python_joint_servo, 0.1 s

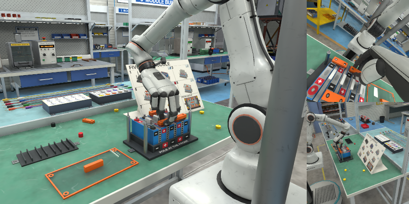R joints -4 14 107 -39 119 142, 418 10 120, -2 -1 -100, -100 -4 2, 14, tips 21 49 177, 35 83 178, 9 85 177, -14 61 79, -31 60 72. Torso joints 496. Base. Camera -211 521 438, 77 -56 -30, -58 -81 1
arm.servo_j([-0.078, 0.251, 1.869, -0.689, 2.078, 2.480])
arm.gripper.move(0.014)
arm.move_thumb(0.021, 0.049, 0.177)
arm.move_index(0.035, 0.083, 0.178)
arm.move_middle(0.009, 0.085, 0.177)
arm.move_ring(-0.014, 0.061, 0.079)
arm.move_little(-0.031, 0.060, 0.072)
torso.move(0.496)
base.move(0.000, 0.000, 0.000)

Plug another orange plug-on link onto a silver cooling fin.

arm.servo_j([-0.090, 0.269, 1.877, -0.683, 2.044, 2.522])
arm.gripper.move(0.000)
arm.move_thumb(0.028, 0.091, 0.158)
arm.move_index(0.030, 0.061, 0.168)
arm.move_middle(0.008, 0.066, 0.168)
arm.move_ring(-0.015, 0.062, 0.079)
arm.move_little(-0.031, 0.059, 0.072)
